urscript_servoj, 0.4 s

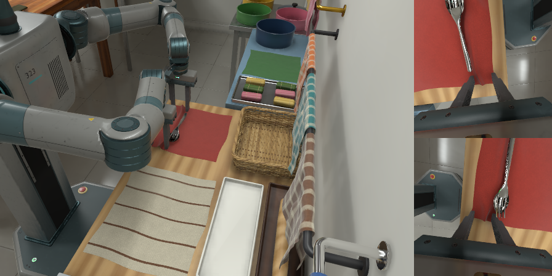R joints 91 5 -99 113 87 -82 19, 430 85 833, 0 0 -100, 100 -1 0, 49. L joints 77 65 -83 133 83 -90 -23, 436 317 833, 0 -1 -100, -100 0 0, 49. Torso joints 626. Base. Camera 779 -694 1616, -16 73 -67, 97 24 3
servoj([1.5872, 0.0823, -1.7223, 1.9668, 1.5254, -1.4265, 0.3233]) # right
rq_move(158) # right
servoj([1.3410, 1.1422, -1.4489, 2.3190, 1.4421, -1.5641, -0.4039]) # left
rq_move(157) # left
set_torso([0.626])
set_base([0.000, 0.000, 0.0000])

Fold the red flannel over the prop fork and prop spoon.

servoj([1.5836, 0.0856, -1.7248, 1.9524, 1.5251, -1.4252, 0.3054]) # right
rq_move(170) # right
servoj([1.3384, 1.1345, -1.4496, 2.3010, 1.4404, -1.5615, -0.4146]) # left
rq_move(172) # left
set_base([0.000, 0.000, -0.0003])
